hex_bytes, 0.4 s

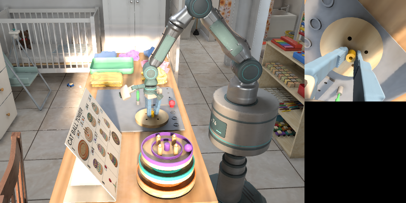R -3 782 1321, 0 100 0, -89 1 -45, 22. Base. Camera 823, 0 47 88, 100 -1 0

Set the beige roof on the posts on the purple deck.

80A80875E800800800DB3800800800
